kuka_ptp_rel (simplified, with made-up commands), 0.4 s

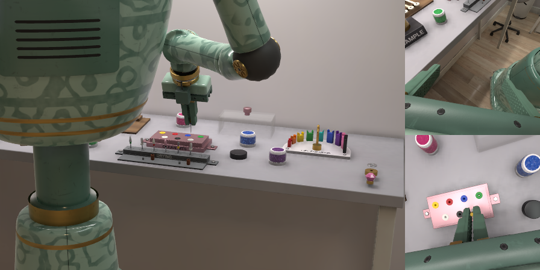R joints 2 27 -19 98 36 -91 79, 399 -327 76, 31 -18 -93, -49 -87 0, 5. L joints 7 36 -38 84 107 -59 94, 334 148 60, 9 -77 -63, -98 5 -20, 110. Torso joints 517. Base. Camera -1160 29 554, 92 -23 -31, -24 -97 2

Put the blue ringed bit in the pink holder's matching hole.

R: PTP_REL {A1 5.02, A2 -1.76, A3 -1.42, A4 -7.77, A5 -0.61, A6 3.66, A7 -3.21}
R: GRIP(0.3)
